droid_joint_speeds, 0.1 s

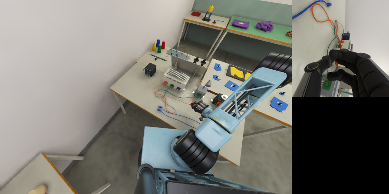R joints 43 61 -17 129 -93 -91 -9, 479 -195 127, 73 64 -24, 19 14 97, 1, tips 0 -26 181, 30 -18 148, 0 -1 167, -30 -22 139. Torso joints 595. Base. Camera 9 209 932, 53 5 -85, 9 -100 0

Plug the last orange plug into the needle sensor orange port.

[0.05, 0.02, -0.04, -0.08, -0.06, -0.03, 0.04, 1.00, 0.000, 0.000, 0.000, 0.000, 0.000, 0.000, 0.000, 0.000, 0.000, 0.000, 0.000, 0.000, 0.000, 0.000, 0.000, 0.00]
